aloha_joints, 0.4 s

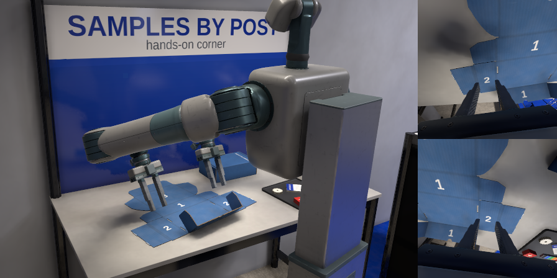R joints 66 29 -88 82 95 -92 53, 519 -160 877, -49 6 -87, -3 -100 -5, 44. L joints 67 30 -91 82 97 -90 53, 517 162 877, -49 -6 -87, 4 -100 4, 44. Torso joints 835. Base. Camera -625 965 1589, 70 -65 -30, -67 -74 3
[1.174, 0.519, -1.588, 1.436, 1.697, -1.576, 0.931, 0.35, 1.145, 0.513, -1.537, 1.426, 1.666, -1.612, 0.919, 0.34, 0.835, 0.000, 0.000, 0.000]

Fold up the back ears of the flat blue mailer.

[1.144, 0.627, -1.593, 1.612, 1.379, -1.319, 1.016, 0.35, 1.108, 0.621, -1.535, 1.596, 1.364, -1.352, 0.980, 0.34, 0.835, 0.000, 0.000, 0.000]
